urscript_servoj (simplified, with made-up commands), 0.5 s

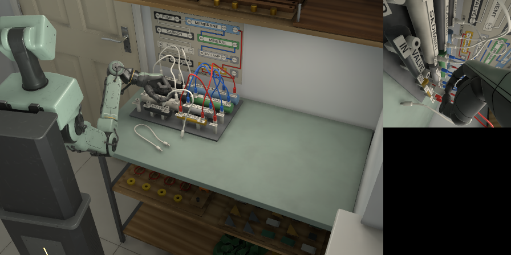R joints -5 33 89 -67 -100 -18, 640 -170 147, -48 -75 -46, 86 -49 -9, 0, tips 25 46 129, 27 63 131, 8 54 76, -14 52 67. Torso joints 557. Base. Camera -783 -624 1249, 74 18 -65, 21 -98 -4
servoj([-0.0952, 0.5775, 1.5558, -1.1667, -1.7535, -0.3145])
rq_move(255)
set_thumb([0.025, 0.046, 0.129])
set_index([0.027, 0.063, 0.131])
set_middle([0.008, 0.054, 0.076])
set_ring([-0.014, 0.052, 0.067])
set_torso([0.557])
set_base([0.000, 0.000, 0.0000])

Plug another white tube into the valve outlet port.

servoj([-0.0798, 0.6237, 1.4556, -1.1468, -1.7184, -0.2616])
set_thumb([0.025, 0.064, 0.118])
set_index([0.029, 0.046, 0.120])
set_middle([0.008, 0.055, 0.074])
set_ring([-0.014, 0.053, 0.066])
set_base([0.000, 0.000, 0.0002])
